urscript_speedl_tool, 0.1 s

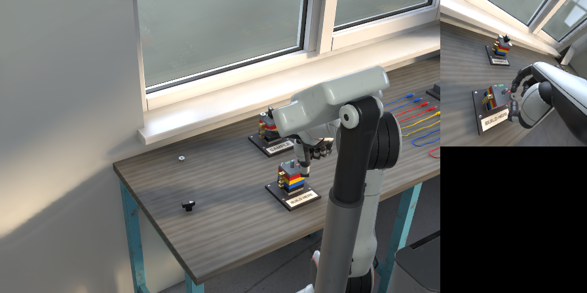R 251 1033 1316, 3 100 4, 23 -4 97, 9, tips 18 44 154, 32 86 157, 9 63 98, -14 59 89, -30 58 79. Base. Camera 1128, 0 59 81, 100 0 0

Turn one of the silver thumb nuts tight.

speedl(in_tool([0.000, 0.000, 0.000, 0.00, 0.00, 0.00]), a=5)
rq_move(255)
set_thumb([0.001, 0.011, -0.001])
set_index([-0.013, -0.018, 0.002])
set_middle([0.000, 0.000, 0.000])
set_ring([0.000, 0.000, 0.000])
set_little([0.000, 0.000, 0.000])
set_base([0.000, 0.000, 0.00])
